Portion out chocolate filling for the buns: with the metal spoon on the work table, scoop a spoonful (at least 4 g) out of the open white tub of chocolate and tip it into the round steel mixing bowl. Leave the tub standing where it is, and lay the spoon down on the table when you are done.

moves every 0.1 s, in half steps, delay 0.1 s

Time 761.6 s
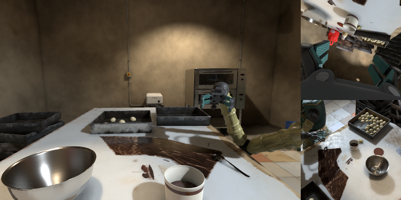C508 R577530441455527415589505454112e661616519

hold
R502496498
R502490498e500490500
R500480500e502480500
R500470500e502470500
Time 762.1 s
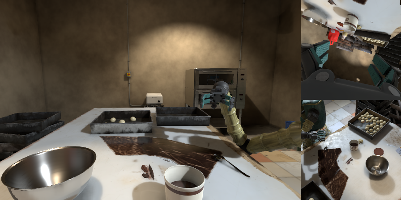C508 R577528441455527415589505454112e661613520

R502462498e500464500
R502456498e496458500
R502448500e492452503
R500452500e496456502
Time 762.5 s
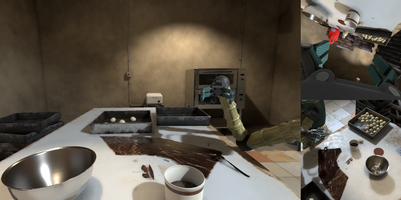C508 R577518441455527415589505454112e660604520

R500456498e498458500
R500458498e500460500
R502458500e500460500
R502462500e502462500
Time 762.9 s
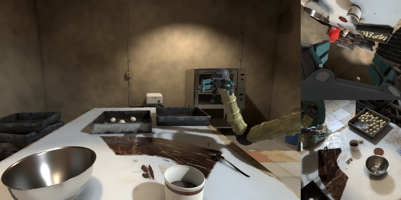C508 R577509441455527415589505454112e660595520

R500462498e502462500
R500460498e500460500
R502460500e500460500
R502462500e502462500
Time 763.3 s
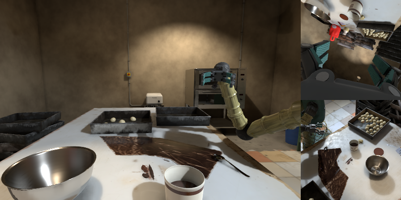C508 R577501441455527415589505454112e660586520

R500462500e502462498
R500458498e500460498
R502456498e500458500
R502456498e500458502
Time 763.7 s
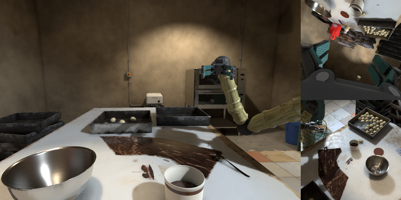C508 R577492441455527415589505454112e660577520

R502460500e502460500
R500458500e500458500
R500458498e500460500
R502458498e500460500
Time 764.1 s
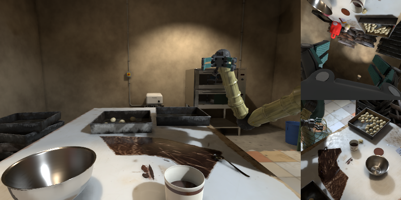C508 R577483441455527415589505454112e660568520

R502458500e500460500
R502462500e502462500
R500460498e500462500
R500460498e500462500
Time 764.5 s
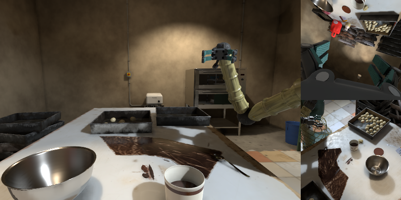C508 R577474441455527415589505454112e660560520

R502466498e504464498
R502474500e510470495
R502482500e508480497
hold
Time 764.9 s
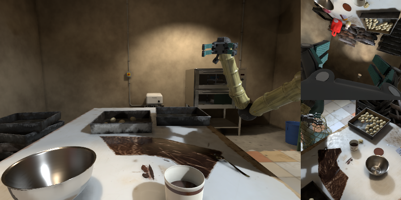C508 R577468441455527415589505454112e661553519

hold
hold
hold
hold
R497508492508498499500
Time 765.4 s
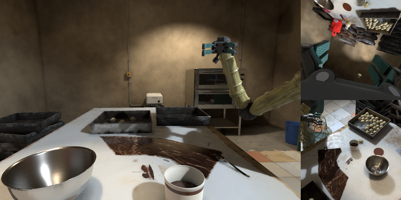C508 R577468441455527415589505454112e661553519

R493520484518494499500
R490528477526490498500
R490534473530490500500
R488538469534488499500
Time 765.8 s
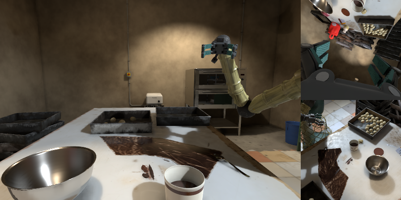C508 R575473438460539417591511460112e658546523

R488538469536488497500
R490542469536488497500
R492548471534488498500
R494552472534488498500
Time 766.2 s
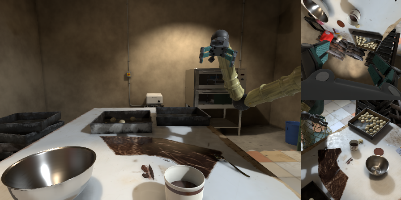C508 R572483431468560427595518473112e652535527

R498556472536488497500
R498560472536488499500
R500562472536490499500
R502564472536490497500
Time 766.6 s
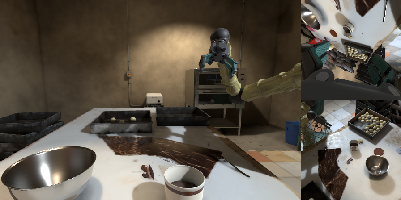C508 R571496425475578443597522488112e646525529

R504566474534488498500
R508570473534488499500
R514572473536488499500
R516572475536488497500
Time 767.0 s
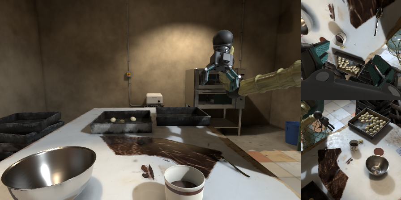C508 R573511420480591463597522502112e639515530

R518574475534488498500
R518576475534488498500
R520578474536488499500
R522580474536488499500
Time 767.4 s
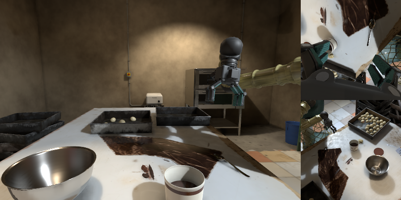C508 R576528414484598486597518517112e628505527

R524580474534488498500
R526582476534488498500
R530586476534488498500
R530582476534488498500
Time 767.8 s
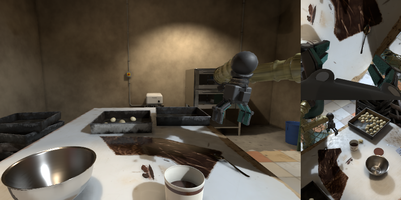C508 R582546409486598511595510529112e611494518

R528576476532488498500
R525566480526490498500
R519552485520494499500
R512528493512496499500
